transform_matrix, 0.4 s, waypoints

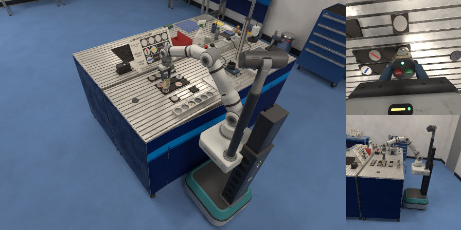R 667 133 1039, 0 1 -100, -3 100 1, 54. Base. Camera -477 921 2071, 55 -42 -72, -58 -82 3
matrix: -1.000 -0.030 -0.004 0.667 -0.030 1.000 0.007 0.133 0.004 0.007 -1.000 1.039; gripper: 0.054
base: 0.000 0.000 0.000

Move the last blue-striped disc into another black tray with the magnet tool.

matrix: -1.000 -0.030 -0.002 0.665 -0.030 1.000 0.006 0.132 0.002 0.006 -1.000 1.038; gripper: 0.070
